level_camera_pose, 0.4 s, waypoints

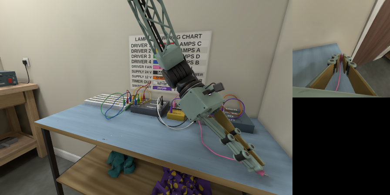R 283 264 296, 50 61 -62, -77 0 -63, 12. Camera 1155, 0 29 96, 100 0 0
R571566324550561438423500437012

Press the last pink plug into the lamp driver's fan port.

R566530335537581455422501437000
